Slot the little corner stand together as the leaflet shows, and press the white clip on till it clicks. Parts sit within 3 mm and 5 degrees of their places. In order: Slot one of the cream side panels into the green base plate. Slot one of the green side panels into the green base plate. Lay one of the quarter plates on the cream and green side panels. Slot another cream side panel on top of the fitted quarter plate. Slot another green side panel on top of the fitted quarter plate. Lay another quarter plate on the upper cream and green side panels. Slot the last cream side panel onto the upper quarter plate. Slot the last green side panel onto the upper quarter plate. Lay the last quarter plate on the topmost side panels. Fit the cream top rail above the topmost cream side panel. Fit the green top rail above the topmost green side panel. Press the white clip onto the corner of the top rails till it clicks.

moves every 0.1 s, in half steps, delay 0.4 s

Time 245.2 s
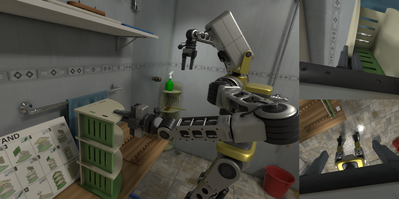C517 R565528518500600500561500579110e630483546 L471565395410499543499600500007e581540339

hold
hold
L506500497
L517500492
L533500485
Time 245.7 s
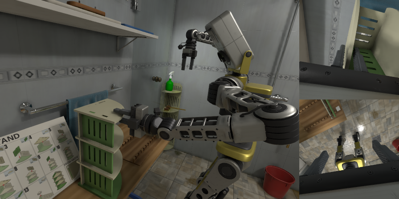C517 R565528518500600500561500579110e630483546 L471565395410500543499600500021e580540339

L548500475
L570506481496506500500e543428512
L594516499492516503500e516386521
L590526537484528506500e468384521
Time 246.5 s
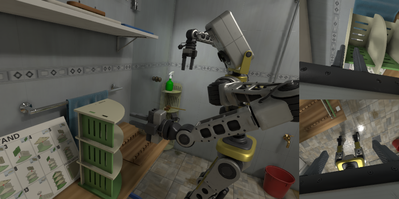C517 R565528518500600500561500579110e630483546 L492568394415501553497600494021e588519343

L507558634461546496500e404538506
L509562630459544490500e405544512
L509564626456540486500
L510562618456536484500
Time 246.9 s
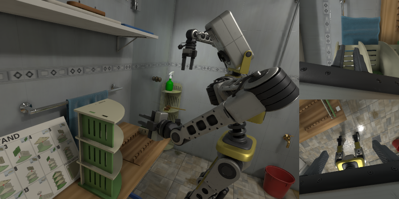C517 R565528518500600500561500579110e630482546 L496579421437513577489596475021e568522342

L510556601458532486500
L511554593456530486500
L512560599452528485500
L513564611448528485500
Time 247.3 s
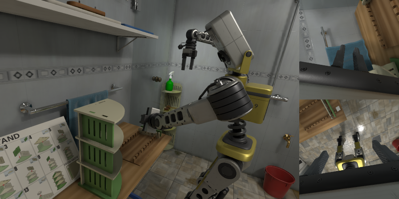C517 R565528518500600500561500579110e630482546 L498592448465542583485586450021e546533346

L512564615444528487500
L514560615443526492500
L517558613443524496500
L517554613446520499500
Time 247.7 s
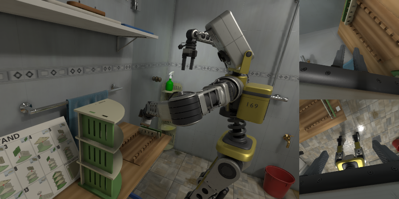C517 R565528518500600500561500579110e630482546 L500605470488571569480566428021e522545364

L515554609446518501500
L514556601450516503500
L515564587456514504500
L511568569466510505500
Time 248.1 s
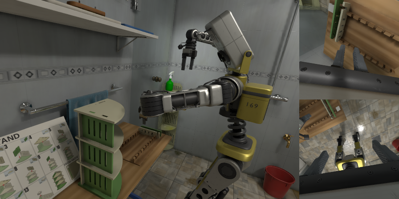C517 R564528518500600500561500579110e630482546 L503617494501593536468534412021e505553403

L506560542480506504500
L502546518492502503500
L498528504
L500510502500500500500
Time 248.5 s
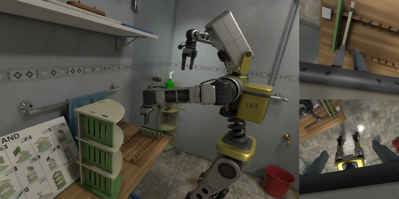C517 R565528519500600500561500579110e630482546 L506630513501600504459504409021e510557441

hold
hold
L498520498
L498540498
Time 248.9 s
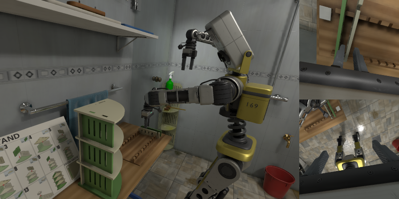C517 R564528518500600500561500579110e630482546 L506636515500600500458500409021e514560447

L500548500
L500540502
L500526500
hold
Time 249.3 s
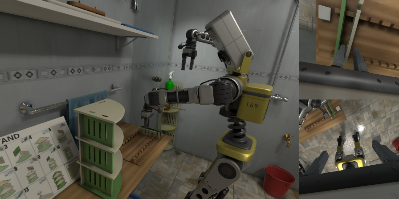C517 R565528518500600500561500579110e630482546 L506640515500600500458500409021e515563447

hold
hold
L500500500500500500479
hold
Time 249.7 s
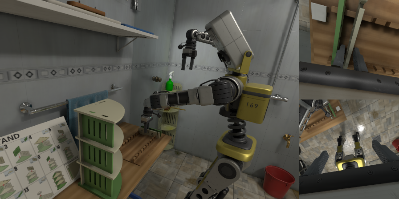C517 R565528518500600500561500579110e630482546 L506646515500600500458500409021e517565449

hold
hold
L500484500
L500458500
L495428490494504503500
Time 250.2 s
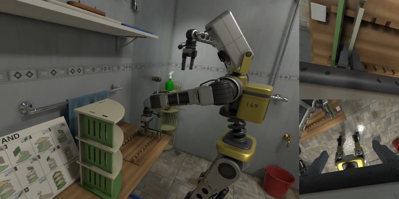C517 R565528518500600500561500579110e630482546 L506646515500600500458500409007e517565449

L485402473482514506500
L475386452469526509500
L465386433455534513500
L458390422447538513500
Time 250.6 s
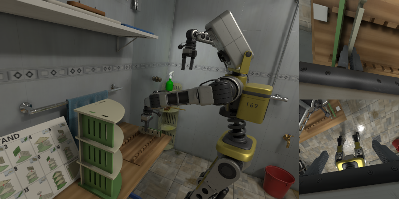C517 R564528518500600500561500579110e630482546 L506640515500600500457499410007e514561447

L454390418445542514500
Re500502500 L450392419453540509500e493424491
L448396421462536504500e492410477
L444398423476532496500e490406457
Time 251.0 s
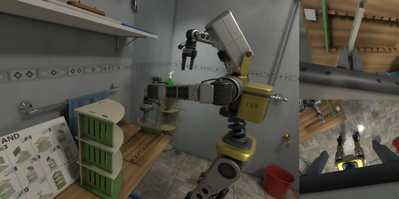C517 R565528518500600500561500579110e630482546 L500617504489597476442475423007e511547447

L444400427487528489500e492410439
L445404431496522484500
L443408433506518479500
L443412435512518475500
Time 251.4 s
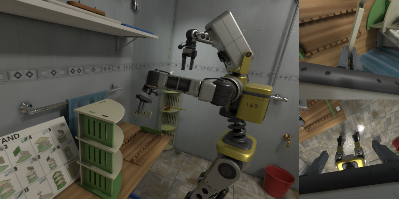C517 R564528518500600500561500579110e630483546 L489595487474585453426452454007e509529441

L443414433515516472500
L443418429519520470500
L442424421519524472500
L443436411520532474500e510478435
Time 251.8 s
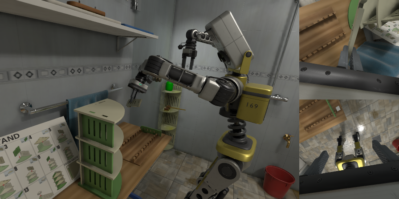C517 R565528518500600500561500579110e630483546 L477574473478588458414462466007e507517424

L446448403520540476500e512480437
L449462397520550482500
L451480388519558486500
L454496386519560490500
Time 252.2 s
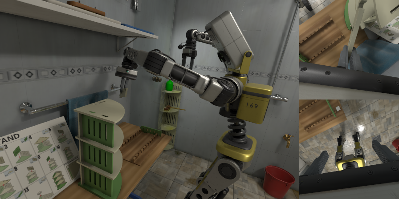C517 R564528518500600500561500579110e630483546 L465557457492596473404485477007e508514409

L461506391519558492500
L471512414516548494500
L483516445508532497500
L491516475504518500500
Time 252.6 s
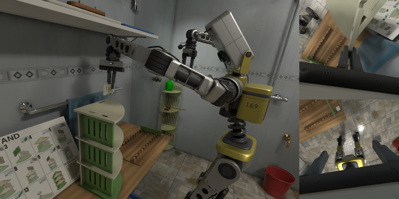C517 R565528518500600500561500579110e630483546 L454551434498599490401499514007e510515394

L495508492
L498502498
hold
hold
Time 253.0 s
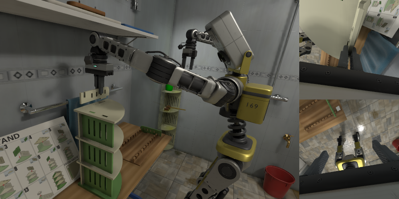C517 R564528518500600500561500579110e630483546 L449553418500600500409500542007e511519387

L502508500498500500500
L502516500
L500520500
L498518500
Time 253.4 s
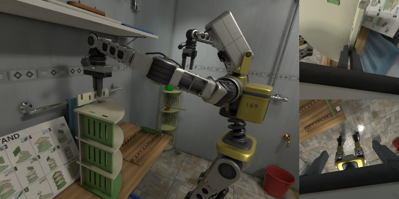C517 R565528518500600500561500579110e630483546 L448554417500600501410499544007e511519387

L500510500
hold
hold
hold
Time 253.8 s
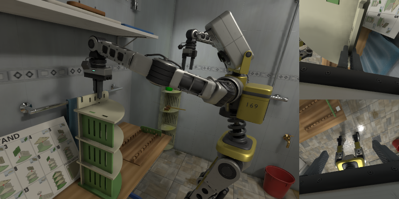C517 R564528518500600500561500579110e630483546 L448558417499600500410500544007e511521386

L500500500500500500514
hold
hold
hold
L500494500
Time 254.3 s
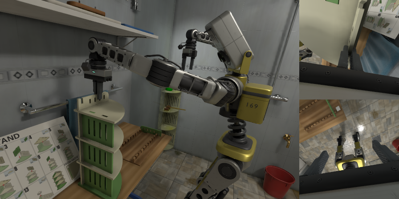C517 R565528518500600500561500579110e630483546 L449558417500600500410500544009e511521386

L500466500
L505440508
L523450546500506500500
L543480586500512500500
L555502609502514500500e497490514
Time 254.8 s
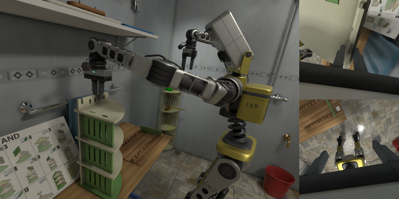C517 R564528518500600500561500579110e630483546 L449557417500600500410500544021e511520387

L557514613502516498500e498490520
L557518613502516498500
L558520613502516500500
L557524611502520500500
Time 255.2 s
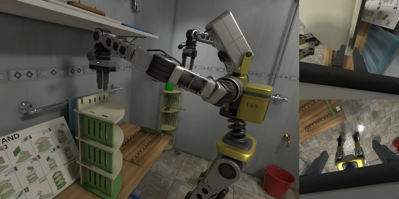C517 R565528518500600500561500579110e630483546 L455549430499600500413499548021e511517390

L557530609502524498500
L557540607502530496500
L554548603502536496500e490504563
L552558597499546494500
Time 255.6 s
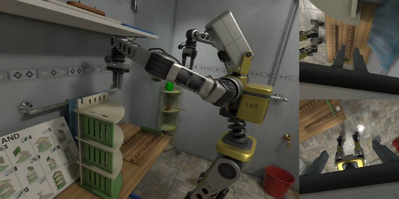C517 R564528518500600500561500579110e630483546 L467553453500600501419499559021e509515398

L551568591499556494500
L546582582497566492500
L541590572497572490500
L539596566497572490500
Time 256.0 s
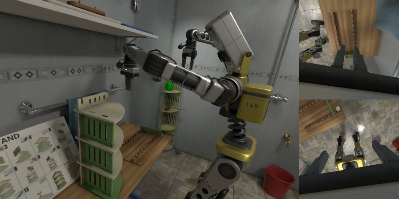C517 R564528518500600500561500579110e630482546 L479562476502600501435501576021e507517412

L541598564499570494500
L543598564500564498500
L545596566502554500500
L545594568506542503500
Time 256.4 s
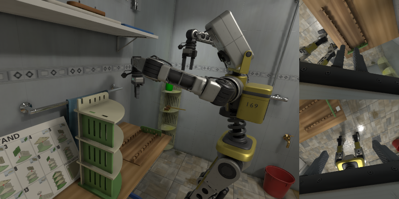C517 R565528518500600500561500579110e630482546 L488580493508600496479506598021e506526429

L547592570511532507500e521538554
L547596566511526507500
L542600558511520507500
L532604543509512505500
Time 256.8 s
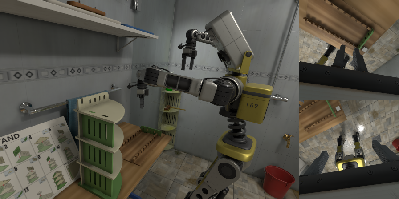C517 R565528518500600500561500579110e630482546 L498600507507599492523506597021e509537443

L521598526506508503500
L509576513
L502548504
L500522502
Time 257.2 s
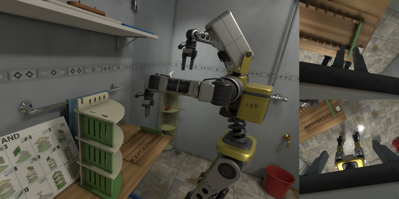C517 R565528518500600500561500579110e630483546 L507621520502600499540501592021e515547453

hold
hold
hold
L498520500
